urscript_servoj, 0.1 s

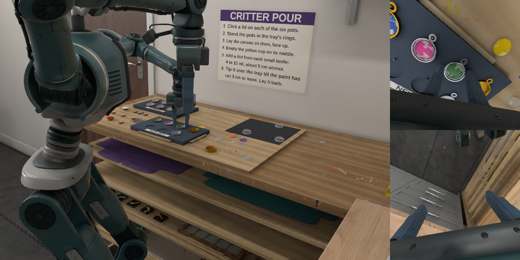R joints -10 129 34 122 -48 85 -135, 325 -261 302, 0 0 -100, 0 100 0, 110. L joints 102 82 -118 130 -99 76 124, 319 328 47, 0 0 -100, 97 -25 0, 39. Torso joints 412. Base. Camera 300 -1020 500, 5 94 -34, 100 -5 2
servoj([-0.1817, 2.2470, 0.5921, 2.1266, -0.8332, 1.4813, -2.3503]) # right
rq_move(0) # right
servoj([1.7746, 1.4258, -2.0614, 2.2613, -1.7322, 1.3312, 2.1649]) # left
rq_move(165) # left
set_torso([0.412])
set_base([0.000, 0.000, 0.0000])

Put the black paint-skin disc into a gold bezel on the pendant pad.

servoj([1.8043, 1.4677, -2.0302, 2.2807, -1.6999, 1.3834, 2.1455]) # left
rq_move(153) # left
set_base([0.000, 0.000, 0.0003])
